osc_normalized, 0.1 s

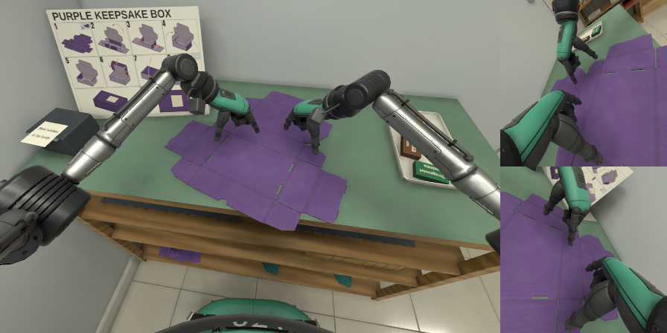R 546 -111 51, -1 1 -100, 78 62 0, 69, tips 15 -11 123, 15 104 124, 7 43 75, -10 40 67, -21 39 60. L 554 62 53, 0 -1 -100, -31 95 -1, 70, tips 15 11 123, 15 -104 124, 6 -44 74, -10 -40 66, -22 -39 60. Base. Head 3 47. Camera 119 3 471, 61 3 -79, 5 -100 -1

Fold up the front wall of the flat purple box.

[0.041, 0.123, 0.003, -0.028, 0.034, -0.009, -0.08, 0.001, 0.028, 0.003, 0.000, -0.018, 0.004, 0.000, 0.000, 0.000, 0.000, 0.000, 0.000, 0.000, 0.000, 0.000, 0.009, 0.127, 0.002, -0.034, -0.005, -0.061, -0.14, 0.000, -0.007, -0.004, 0.000, 0.008, -0.003, 0.000, 0.000, 0.000, 0.000, 0.000, 0.000, 0.000, 0.000, 0.000, 0.000, 0.000, 0.000, 0.000, 0.000]
